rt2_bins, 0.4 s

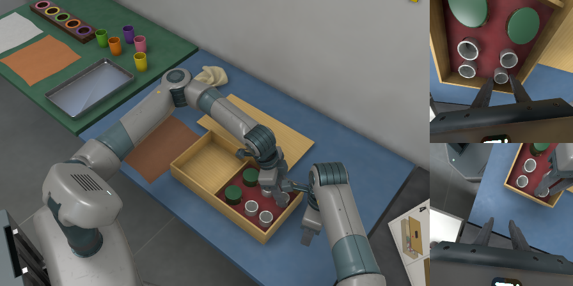R 577 -156 159, 0 0 -100, 81 59 0, 44. L 631 21 60, 26 -26 -93, 70 72 -1, 47. Base. Camera 118 -486 1153, 30 56 -77, 88 -48 -1

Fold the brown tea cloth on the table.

0 85 161 116 128 127 72 170 97 154 165 143 135 92 167 128 128 128
